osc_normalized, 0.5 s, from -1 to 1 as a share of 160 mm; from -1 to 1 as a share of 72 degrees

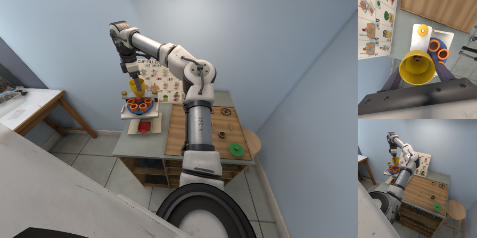R 653 458 1062, 1 0 -100, -63 -77 -1, 77. Base. Camera 242 33 1401, 61 28 -74, 41 -91 0

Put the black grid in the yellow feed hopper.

[0.000, 0.000, 0.050, 0.000, 0.000, 0.000, -0.61, 0.000, 0.000, 0.000]
